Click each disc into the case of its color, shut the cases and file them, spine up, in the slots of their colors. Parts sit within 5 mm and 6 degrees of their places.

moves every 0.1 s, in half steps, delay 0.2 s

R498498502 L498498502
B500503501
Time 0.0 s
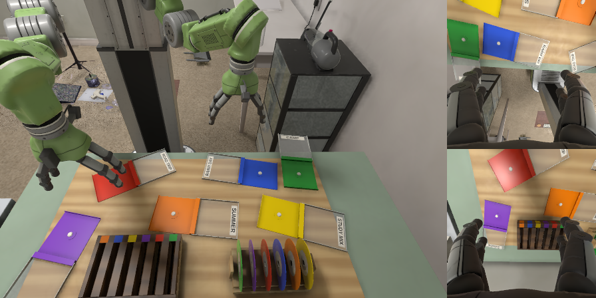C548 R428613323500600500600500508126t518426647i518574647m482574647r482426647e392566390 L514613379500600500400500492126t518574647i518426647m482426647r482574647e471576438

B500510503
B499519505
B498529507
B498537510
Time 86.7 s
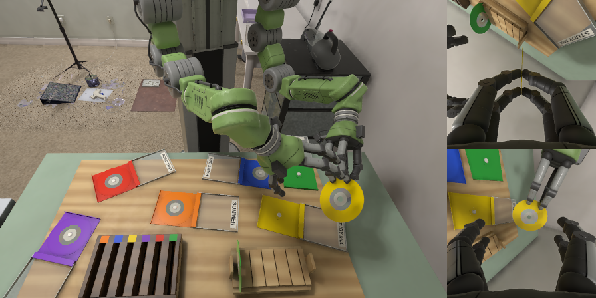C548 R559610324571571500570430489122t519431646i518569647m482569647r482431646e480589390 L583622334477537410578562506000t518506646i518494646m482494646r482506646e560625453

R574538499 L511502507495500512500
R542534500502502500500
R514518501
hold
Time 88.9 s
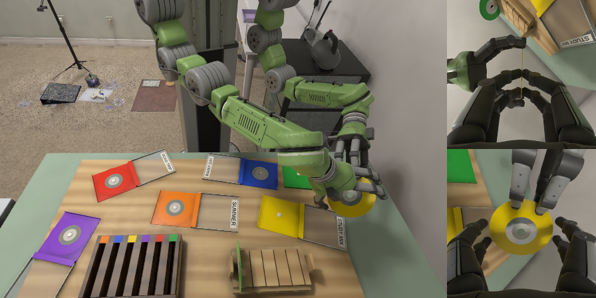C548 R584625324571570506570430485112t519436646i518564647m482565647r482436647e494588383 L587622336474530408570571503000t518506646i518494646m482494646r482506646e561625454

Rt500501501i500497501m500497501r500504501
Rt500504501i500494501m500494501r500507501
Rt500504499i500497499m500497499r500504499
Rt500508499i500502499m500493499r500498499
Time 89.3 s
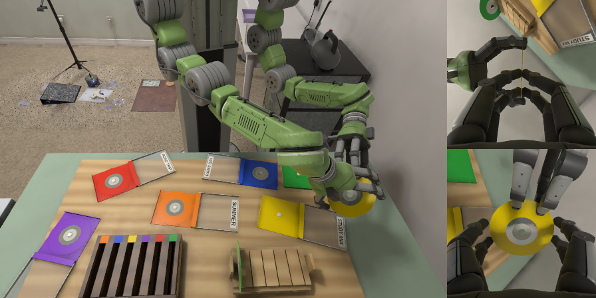C548 R584625324571570505570430485108t519437647i518561647m482562648r482439647e494588383 L587622336474530408570571503000t518506646i518494646m482494646r482506646e561625453

Rt499500500i500499500m500499500r500502500
Rt500501501i500493501m500496501r500507501
Ri500494501r500506501
Rt500505501i500493501m500493501r500507501
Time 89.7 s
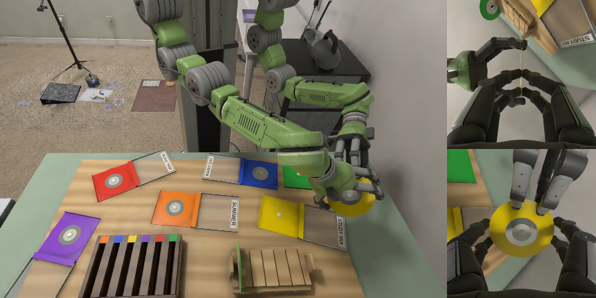C548 R584625324571570505570430485104t518440647i518561647m482560647r482441647e494588383 L587622336474530408570571503000t518506646i518494646m482494646r482506646e561625453

hold
Rt500505500
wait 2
Rm500493501
hold
R498496504
Lt500491496i500514493m500515493r500485492
hold
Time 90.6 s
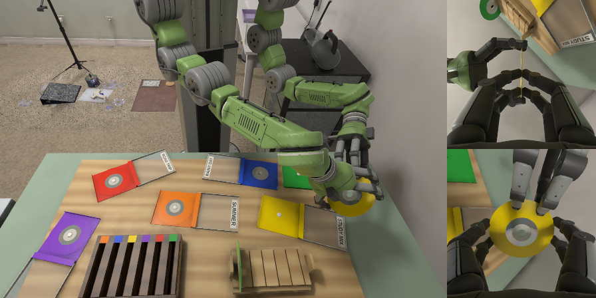C548 R584625324571570505570430485102t519442647i518559647m482559647r482442647e494588383 L587622336474530408570571503000t518506646i518494646m482494646r482506646e561625453

hold
Lt500493497i500511495m500511495r500489495
Lt500498499i500504498m500504498r500496498
Lt500501500i500499500m500499500r500501500
Lt500501500i500499500m500499500r500501500
Lt500502500i500498500m500498500r500502500
Lt500502500i500498500m500498500r500502500
Lt500505500i500494500m500493500r500505500
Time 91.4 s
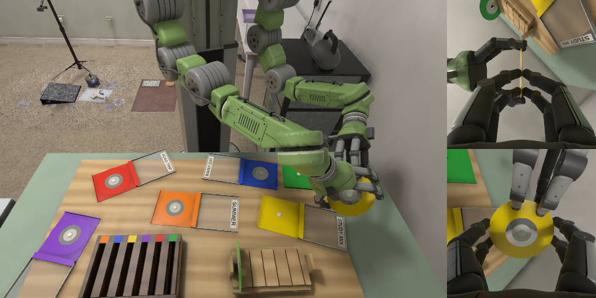C548 R584625324571570505570430485101t519442647i518559647m482559647r482442647e494588383 L587622336474530408570571503000t518509646i518492646m482492646r482508646e561625454

Lt500505500r500505500
Li500495500
Li500497501r500503501
L498498504
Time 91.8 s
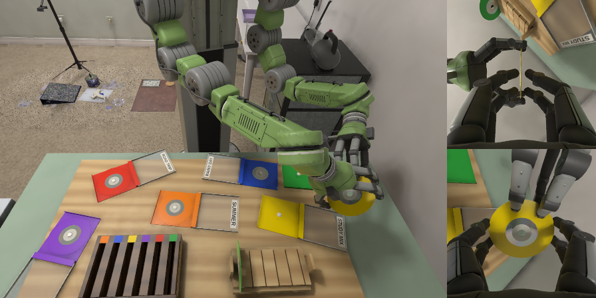C548 R584625324571570505570430485102t519442647i518559647m482559647r482442647e494588383 L587622336474530408570571503012t518514646i518486646m482486646r482513646e561625453

L501494514t500501501
R492498501498498500500 L505490527
R466498503487486509500 L508486537
R439502504474472517500 L510486539
R431510505465460525500 L505490527
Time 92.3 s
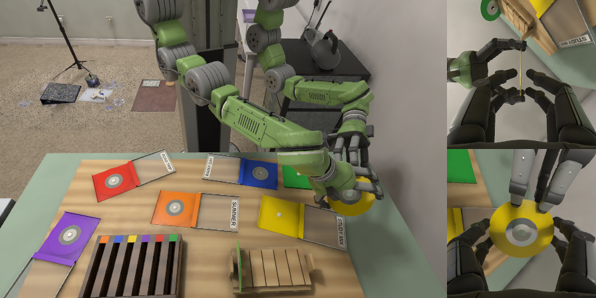C548 R582625324570571506571431488102t519442647i518559647m482559647r482442647e493588383 L588621339474530408570571503014t518515647i518485647m482485646r482515647e560626456

R433520507463452530500
R441526508463448532500
R447532509467446533500
R453536511471444533500
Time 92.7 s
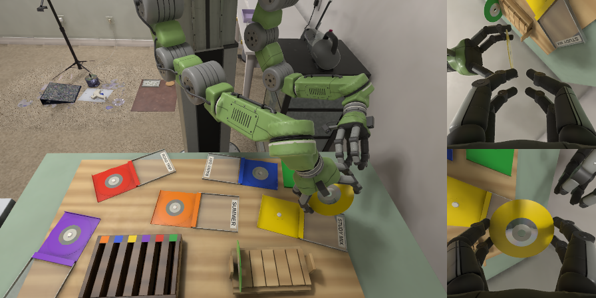C548 R568629325554584504580447527102t519441647i518559647m482559647r482442647e491589385 L590619344474530408570571503014t518515647i518485647m482485646r482515647e560626458

R457540512473442531500
R459546512477442532500
R461552512481442532500
R465560511485440533500 L498498502
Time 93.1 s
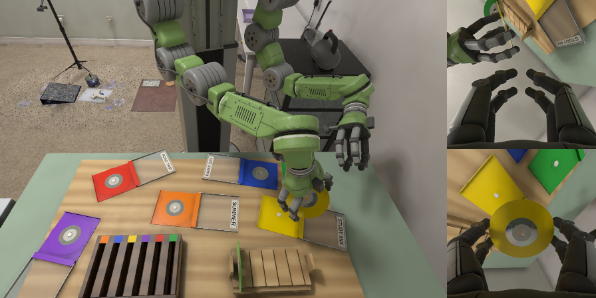C548 R558637326532595503569475568102t519442647i518559647m482559647r482442647e493591386 L590620344474530408570571503014t518515647i518485647m482485646r482515647e560626458

R471568509489442533500
R481568508491452527500
R487560507494464519500
R494534503497480510500
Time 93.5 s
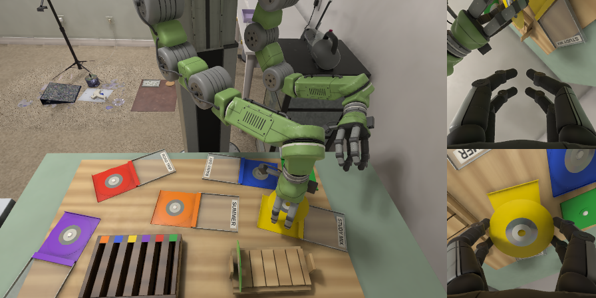C548 R550651328507600501537496593102t519442647i518559647m482559647r482442647e497595387 L590619344474530408570571503014t518515647i518485647m482485646r482515647e560626458

R496510502
hold
hold
hold
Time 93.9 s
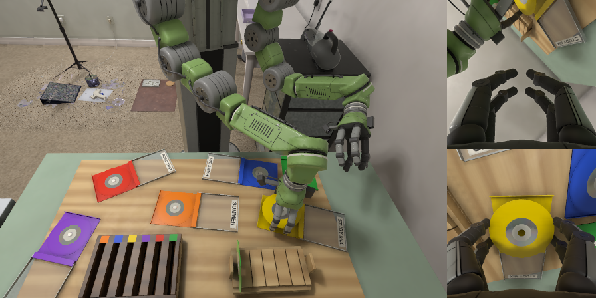C548 R549658329501600500525500597102t519442647i518559647m482559647r482442647e498597387 L590620344474530408570571503014t518515647i518485647m482485646r482515647e560626458

hold
R502512502500502502500
R504526502
R502526502
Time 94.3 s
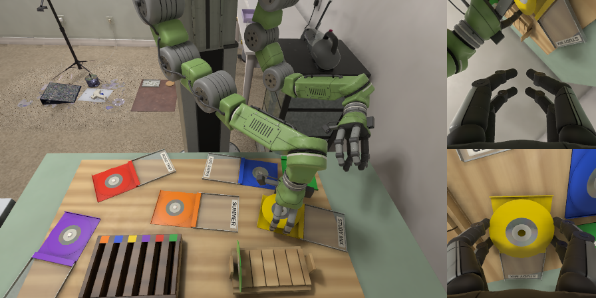C548 R549659329500600500526500597102t519442647i518559647m482559647r482442647e498597387 L590619344474530408570571503014t518515647i518485647m482485646r482515647e560626458

R498518502
R498508502
R498504502t500503501i500496501m500495501r500504501
Rt500501500i500499500m500498500r500501500
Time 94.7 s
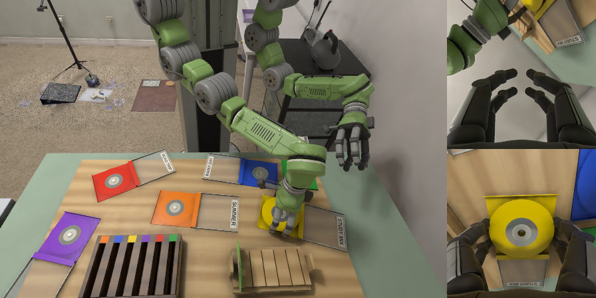C548 R550663329500600500526500597102t519442647i518559647m482559647r482442647e499598387 L590620344474530408570571503014t518515647i518485647m482485646r482515647e560626458

Rt500499500i500501500m500501500r500499500
Rt500499500i500501500m500501500r500499500
Rt500498500i500502500m500502500r500498500
Rt500498500i500502500m500502500r500498500
Rt500497500i500504500m500504500r500496500
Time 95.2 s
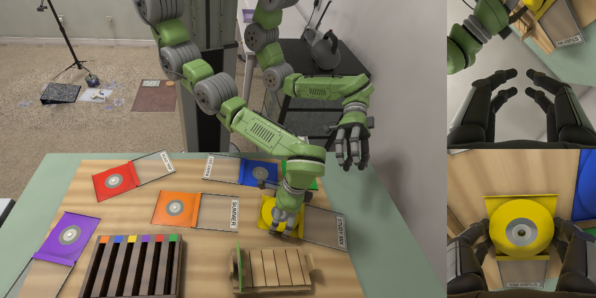C548 R550663329500600500526500597106t519439647i518561647m482561647r482440647e499598387 L590620344474530408570571503014t518515647i518485647m482485646r482515647e560626458

hold
Ri500501500m500503500
Ri500499500
hold
Rm500500501
Rm500499500
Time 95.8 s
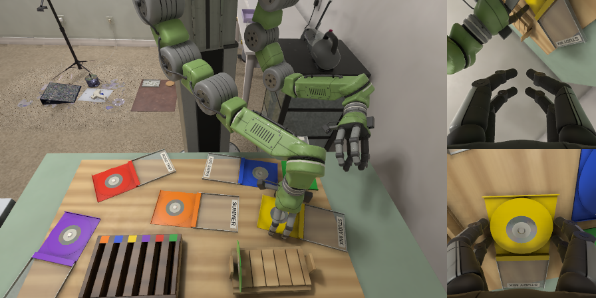C548 R550663329500600500526500597111t519436647i518563647m482565647r482436647e499598387 L590619344474530408570571503014t518515647i518485647m482485646r482515647e560626458

hold
R498496502
R498488502
R498480502t500503500i500498500m500499500r500502500
R498480502t500508500i500493500m500493500r500508500
R498488502t500511500i500489500m500489500r500511500
R498496502t500509500i500489500m500489500r500511500
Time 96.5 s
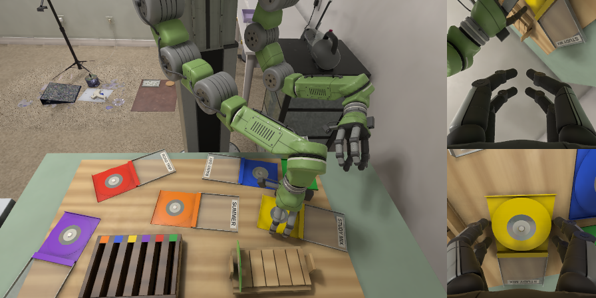C548 R550660329500600500526500597105t519440647i518561647m482562647r482439647e499597387 L590619344474530408570571503014t518515647i518485647m482485646r482515647e560626458

Rt500506500i500489500m500489500r500511500
Rt500504500i500489500m500489500r500511500
Rt500505500i500489500m500489500r500511500
Rt500506500i500490500m500489500r500510500
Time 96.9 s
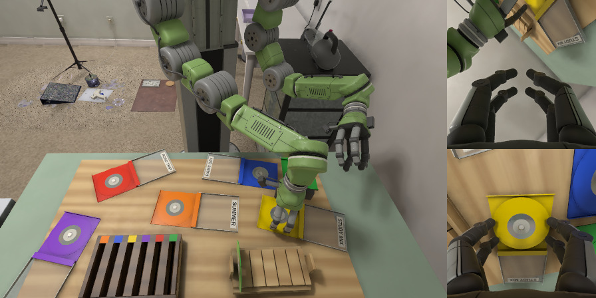C548 R550660329500600500526500597081t519450647i518547647m482548647r482453647e499597387 L590620344474530408570571503014t518515647i518485647m482485646r482515647e560626458

Rt500508500i500495500m500496500r500505500
Rt500508500i500496500m500496500r500504500
Rt500498500
Rt500502500i500491499m500490499r500509499
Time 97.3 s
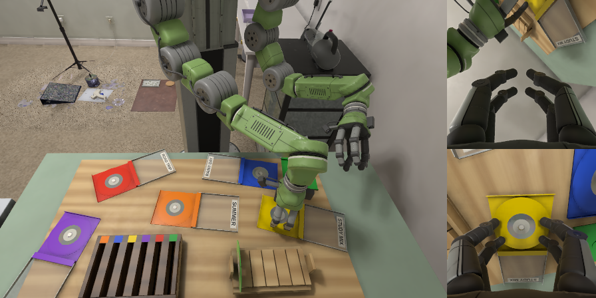C548 R550660329500600500526500597064t519458647i518538647m482539647r482462647e499597387 L590619344474530408570571503014t518515647i518485647m482485646r482515647e560626458

Rt500503500i500499500m500499500r500501500
Rm500501500
Rt500504500
Ri500502500r500498500
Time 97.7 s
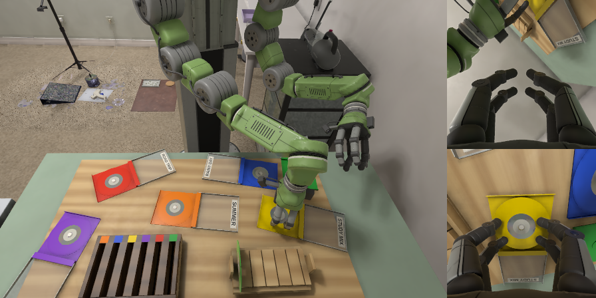C548 R550660329500600500526500597058t519461647i518535647m482535647r482465647e499597387 L590620344474530408570571503014t518515647i518485647m482485646r482515647e560626458

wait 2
R498504502
R498512502
R498518502
R498520502
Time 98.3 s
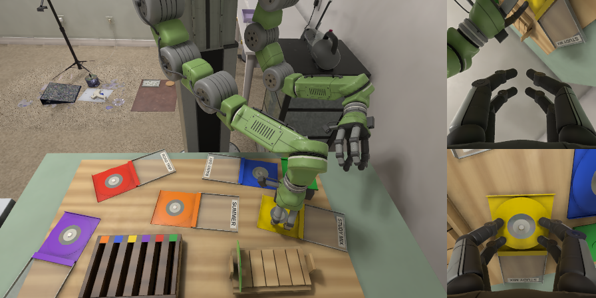C548 R550661329500600500526500597058t519463647i518537647m482537647r482463647e499598387 L590619344474530408570571503014t518515647i518485647m482485646r482515647e560626458

R498528502
R498536502502500500500
R498540502
R498544504r500499501
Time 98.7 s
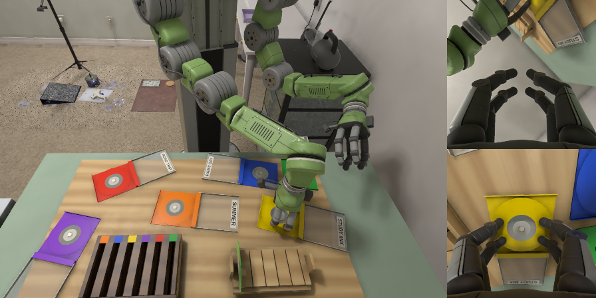C548 R550662329501600499526501597058t519464647i518538646m482538646r482464646e499598386 L589619344474530408571571503014t518515647i518485647m482485646r482515647e560626457

Rt499499500i500498501r500498501
R498540504m500498501
R498524504t499498500
R498502504i500497502
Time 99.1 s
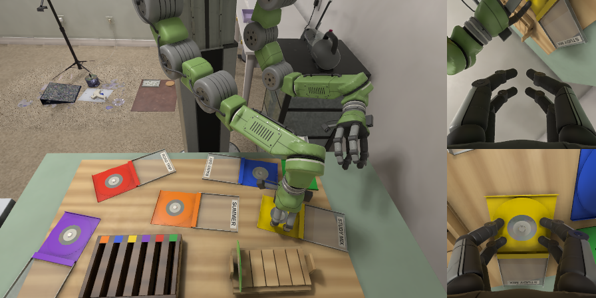C548 R550662328501600500526500597059t518464646i518538646m482538646r482464646e499597386 L589619344474530408571571503014t518515647i518485647m482485646r482515647e560626457

R498482504t500499501m500498501r500498502
R498464502
R496466504t500501500i500500499m500501500r500500501
R495484506i500501499m500501500r500501499
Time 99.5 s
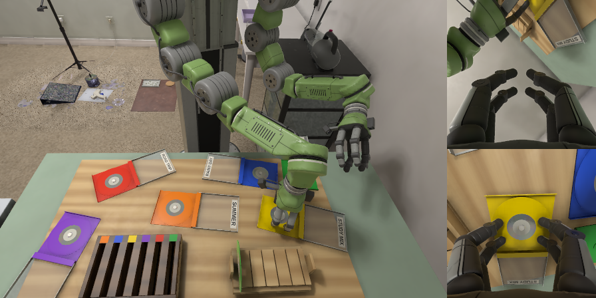C548 R550659328500600501526499597058t518462647i518536647m482536647r482462647e499596386 L590620343474530408570571503014t518515647i518485647m482485646r482515647e560626457

hold
Rr500501499
hold
hold
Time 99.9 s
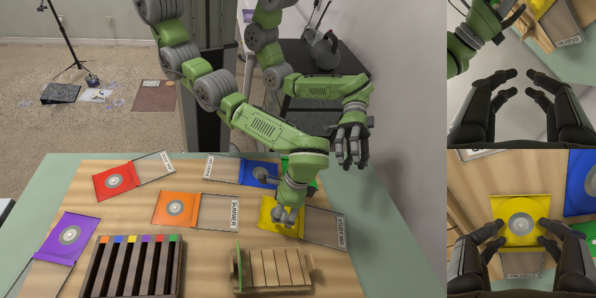C548 R550657329500600500526500597057t518463647i518537647m482537647r482463647e499596387 L590619344474530408570571503014t518515647i518485647m482485646r482515647e560626458

hold
R498498502
hold
hold
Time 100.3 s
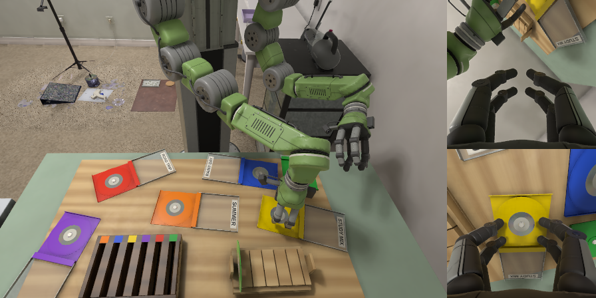C548 R550657329500600500526500597058t518463647i518537647m482537647r482463647e499596387 L590619344474530408570571503014t518515647i518485647m482485646r482515647e560626458

hold
R478472500499516490500t500494500i500506500m500506500r500495500 L471482489503500488500
R454444499498532482500t500489500i500511500m500511500r500489500 L440468478509500475500
R424436500498542476500t500485500i500516500m500516500r500484500 L411474469511500469500
R403442500501546472500t500483500i500518500m500518500r500482500 L395490463513500469500
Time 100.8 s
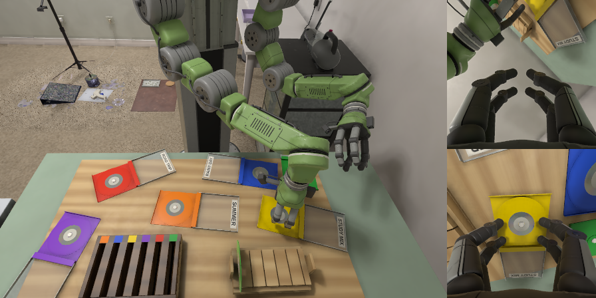C548 R548654328505600500533499594064t518460647i518539647m482540647r482461647e493597389 L586617342475533409574567504014t518515647i518485647m482485646r482515647e558625457

R394450499505548470500t500483500i500518500m500518500r500482500 L392504459513502469500
R392454497509548469500t500484500i500517500m500517500r500483500 L394512455513502471500
R392460497511546469500m500511499 L396516453513504473500
R392464499513546471500m500505499 L398520456513504473500
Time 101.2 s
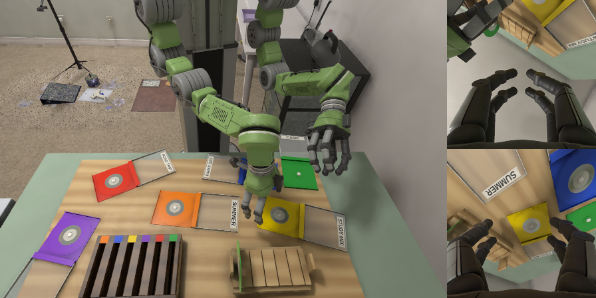C548 R528642328525597495561488578107t518438647i518561647m482561647r482439647e475600397 L565617334484546413588547509014t518515647i518485647m482485646r482515647e553623452

R390466499515544469500 L398524456513504473500
R388466499517544470500 L398526454513504475500
R388468499519542468500 L400528452515506475500
R390472499522542466500 L405532450515506475500
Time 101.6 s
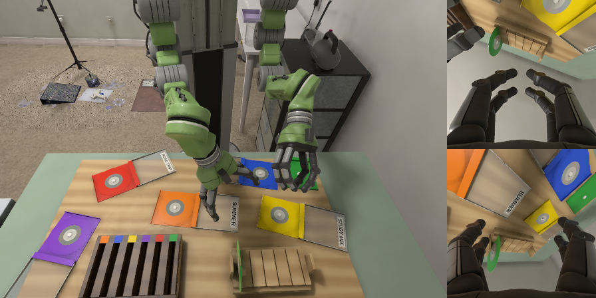C548 R506634327545589493578465552123t518431647i518570647m482569647r482430647e461600405 L543622323492557418595528510014t518515647i518485647m482485646r482515647e547620442

R392476499525542466500 L409538447515508475500
R401478500527540467500 L417542445514508477500
R428482501523532472500 L441540450512506481500
R456488502518522478500 L466536460510506485500
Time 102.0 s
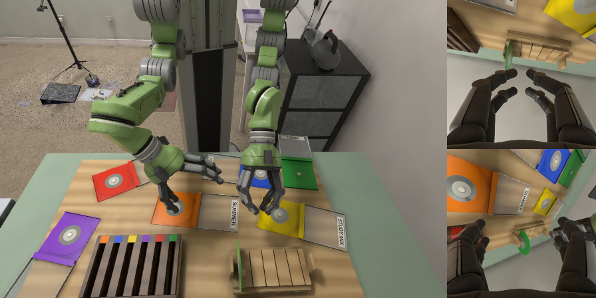C548 R483628326563577490577439519123t518431647i518570647m482569647r482430647e452597408 L522630312499566425599509507014t518515647i518485647m482485646r482515647e537614428

R482494502511512489500 L488522479
hold
R502498504500500500500 L506498503500500500500
hold
